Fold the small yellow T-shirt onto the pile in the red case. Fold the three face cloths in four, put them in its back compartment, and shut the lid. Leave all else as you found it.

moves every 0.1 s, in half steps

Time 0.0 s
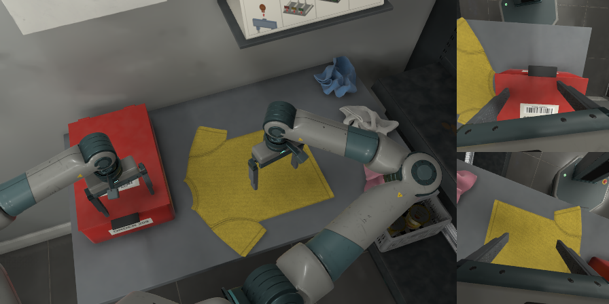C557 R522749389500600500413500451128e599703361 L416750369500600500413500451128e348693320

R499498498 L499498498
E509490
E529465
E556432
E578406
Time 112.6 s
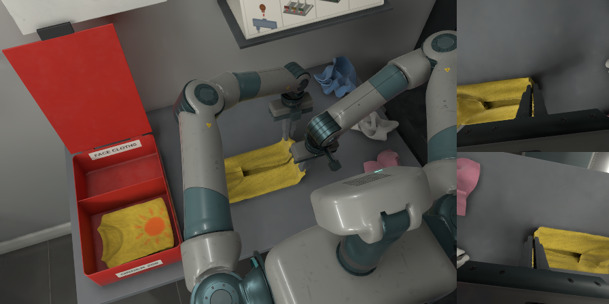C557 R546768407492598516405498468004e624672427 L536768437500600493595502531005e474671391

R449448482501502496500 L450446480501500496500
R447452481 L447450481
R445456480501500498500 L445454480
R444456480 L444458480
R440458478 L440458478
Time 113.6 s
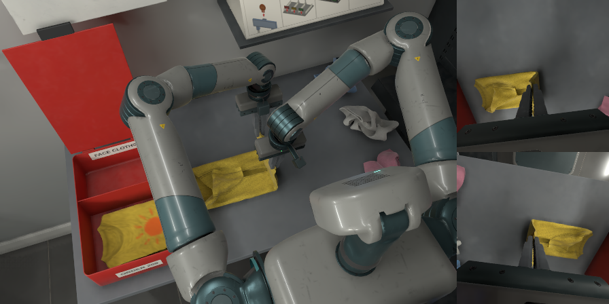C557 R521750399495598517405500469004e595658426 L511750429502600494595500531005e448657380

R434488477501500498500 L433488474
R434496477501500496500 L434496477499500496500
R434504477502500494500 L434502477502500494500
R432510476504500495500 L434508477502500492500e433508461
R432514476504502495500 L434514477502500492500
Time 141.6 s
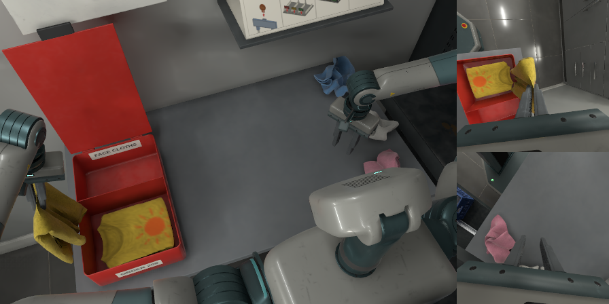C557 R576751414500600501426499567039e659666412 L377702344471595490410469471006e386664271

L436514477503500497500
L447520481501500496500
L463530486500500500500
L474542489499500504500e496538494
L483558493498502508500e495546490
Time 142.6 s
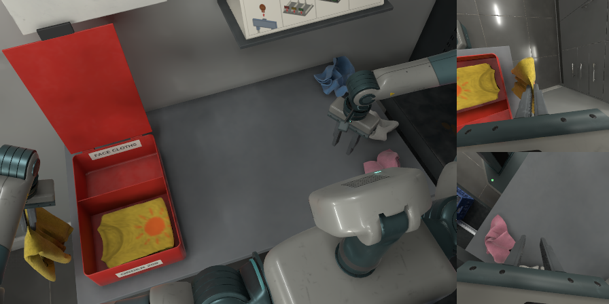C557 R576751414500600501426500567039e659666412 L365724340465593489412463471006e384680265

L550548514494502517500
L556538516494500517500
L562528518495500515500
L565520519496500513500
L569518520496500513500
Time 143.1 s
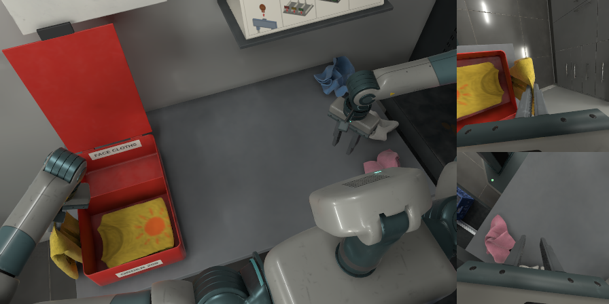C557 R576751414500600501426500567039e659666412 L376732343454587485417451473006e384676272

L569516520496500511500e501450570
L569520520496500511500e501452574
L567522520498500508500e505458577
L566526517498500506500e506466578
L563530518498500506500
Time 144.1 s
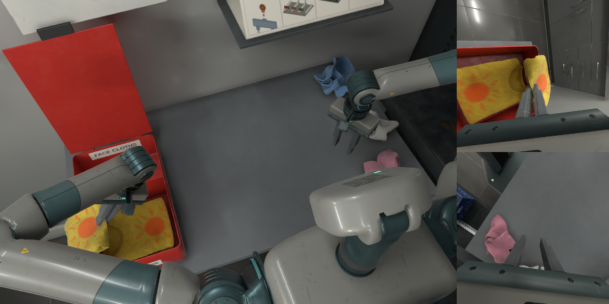C557 R576751414500600501426500567039e659667412 L401744352444581481423441475006e386663303

hold
hold
hold
hold
hold
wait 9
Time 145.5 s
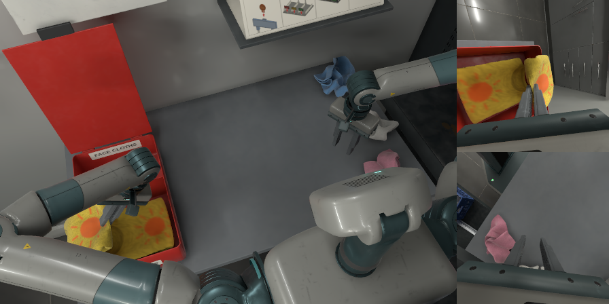C557 R576751414500600501426500567039e659667412 L403746352444581482423441475006e386664305

L510500503
L519504506501500498500
L532508510501502496500
L541512511502500494500
L546512513502500494500
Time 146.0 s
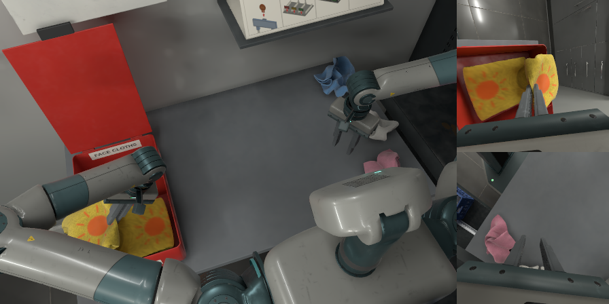C557 R576751414500600501426500567039e659667412 L408747354446582482422443474006e387663309

L546514513502500494500
L546516513502500494500e514494547
L544516512502500492500e516496543
L544518514504500489500e512500533
L544518514505500485500e508506521
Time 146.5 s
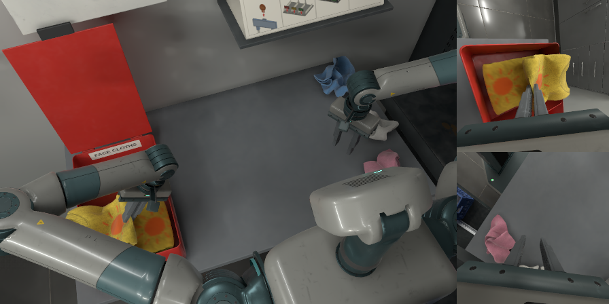C557 R576751414500600501426499567039e659666412 L417751357450585484419448473006e390662317

L546520515506502481500
L546520513506502481500
L544520512507500479500
L542520512507500479500
L538520512507500479500
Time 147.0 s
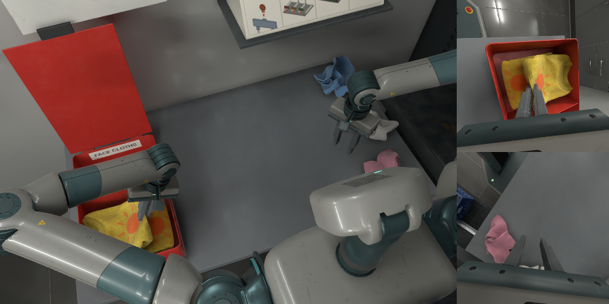C557 R576751414500600501426500567039e659666412 L426755360462592487413460472006e389665318

L535520509507500479500
L531520508507500479500
L527518507507500477500
L525518506507500477500
L523520505507500479500
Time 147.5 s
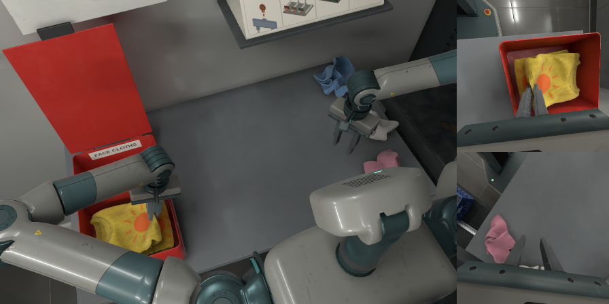C557 R576751414500600501426499567039e659666412 L432760362477597492408475470006e387669314

L520526504507500479500
L515530505508500482500e493520477
L510530503507500483500
L506526500
L505516497502500492500
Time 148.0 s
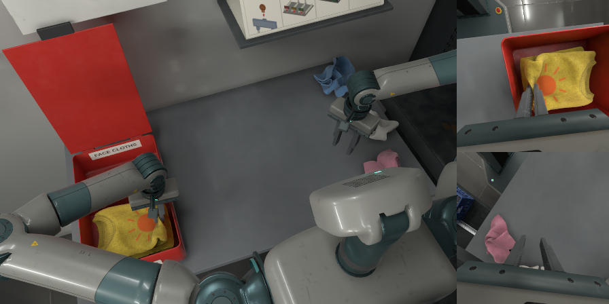C557 R576751414500600501426500567039e659667412 L435767363489599496406488469006e385673309

hold
hold
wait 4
L502498501
hold
hold
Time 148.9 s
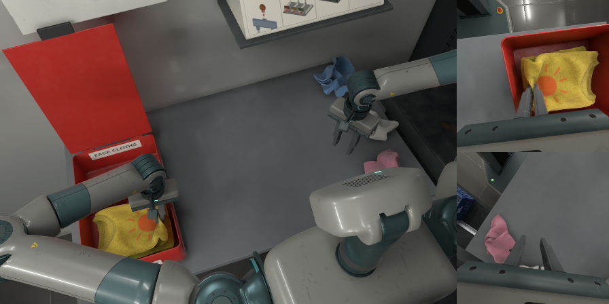C557 R576751414500600501426500567039e659667412 L435767363490599497405490469006e385673308

hold
L505500497
L508502496501500498500
L509504497
L509504497501500496500
hold
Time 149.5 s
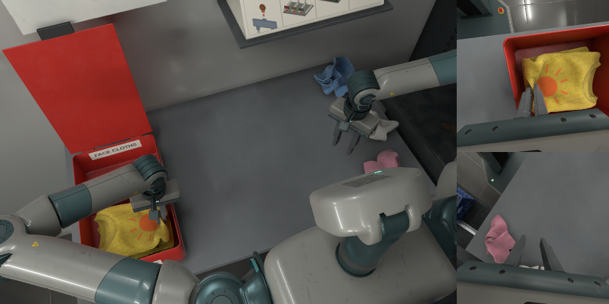C557 R576751414500600501426500567039e659667412 L436768363491600497405491469006e385674308

hold
hold
L501500498500500500512
L499500497
hold
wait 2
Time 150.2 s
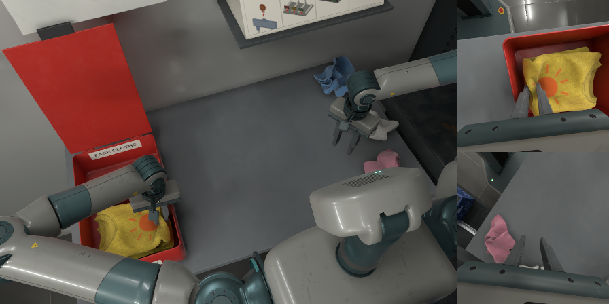C557 R576751414500600501426500567039e659667412 L437768363492600497405491469018e385674308

hold
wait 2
L501488498
L501476498
L503458499
L504448499
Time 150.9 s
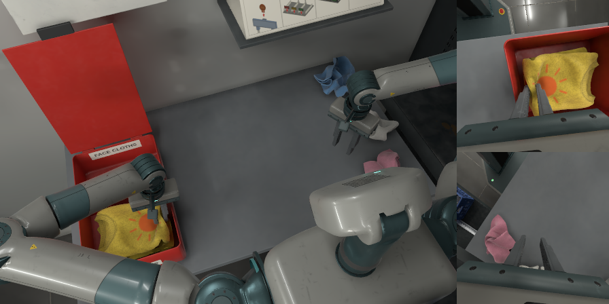C557 R576751414500600501426500567039e659667412 L436765363492600497405491469018e385673307

L506442500
L506440500500500500503
L508440501e503472497
L508440501501500498500e506468496
L510440503501500496500
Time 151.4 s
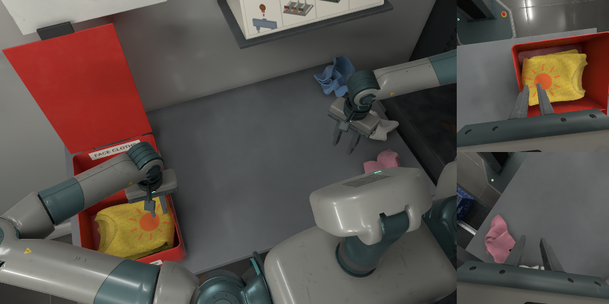C557 R576751414500600501426500567039e659667412 L438753363492600497405492469021e385668305

L508440502502500492500
L508440502503500490500
L508442501503500490503
L508450502502500492500
L506462500502500494500
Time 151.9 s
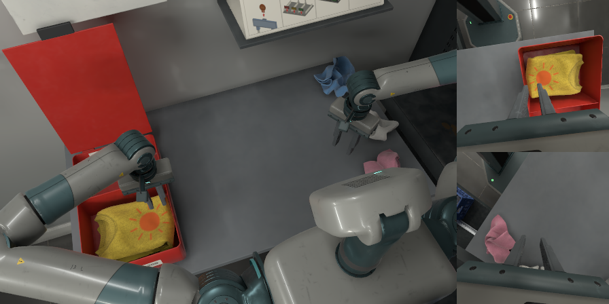C557 R576751414500600501426500567039e659667412 L439740364498600500405498469024e385664300

L504478499
hold
hold
hold
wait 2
B496498500
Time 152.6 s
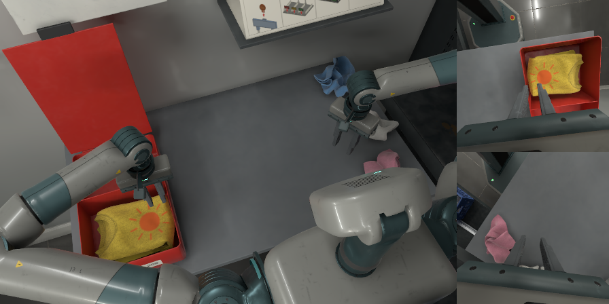C557 R576751414500600501426500567039e659667412 L440738364500600500405500469024e385664299

B485493500
B469487500
B458483500
B455481500
B460483500
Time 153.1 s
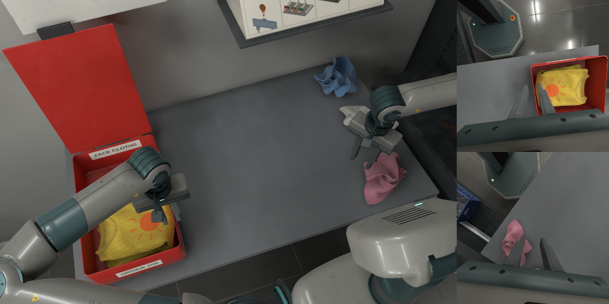C557 R589751398500600501426499567039e670666399 L453737348499600500405500469024e396664286

B473488500
hold
hold
hold
hold
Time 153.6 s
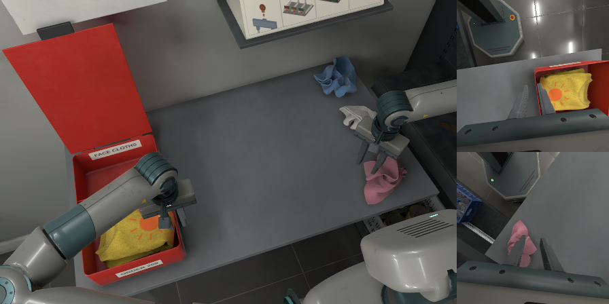C557 R591752397500600500426500567039e675667394 L455739347500600499405500469024e401664282

hold
hold
hold
L499500502
hold
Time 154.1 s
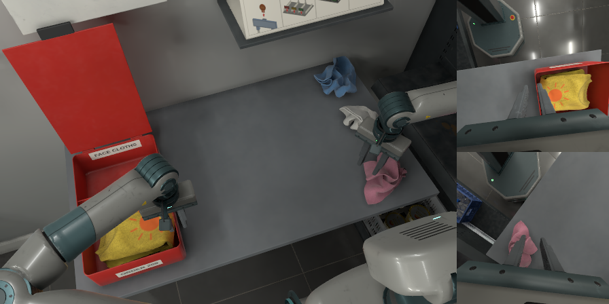C557 R592751396500600501426499567039e675667394 L456738346500600500405500469024e401664281

hold
hold
hold
R501500498 L501494498
Re497496503 L501488498e501488504
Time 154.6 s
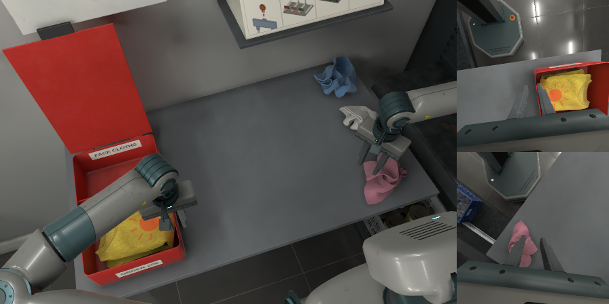C557 R592751396500600501426499567039e675667394 L456738346500600500405500469024e401664281

Re496492505 L501478498e501480504
Re496488507 L503470499e501470504
R503502499e496486507 L503464499e501466504
Re493484508 L503460499e501460504
Re493480508 L501454498e501454504
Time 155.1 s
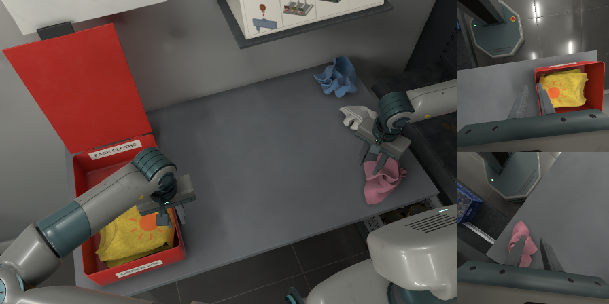C557 R592752396500600501426500567039e674664395 L456731346500600500405500469024e401658281

Re493478510 L501450498e501450504
Re493478510 L501448498e501448504
Re491478510 L501446498e501446504
R501498498e491478508 L501446498e501448504
Re491478508 L501448498e501450504
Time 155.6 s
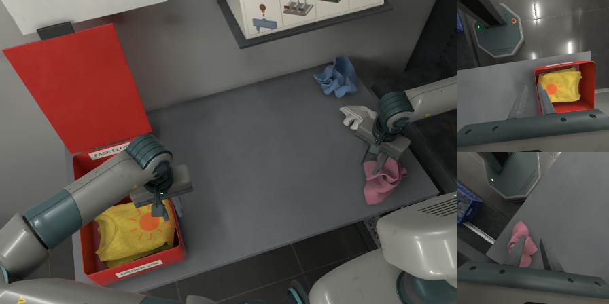C557 R591752396500600501426500567039e673659397 L455720346500600500405500469024e401647281

Re494480506 L503452499e501454504
Re494482506 L503456499e501458504
Re494484504 L503462499e501464504
Re494488504 L501468498e501470504
R501496498 L501476498e501478504
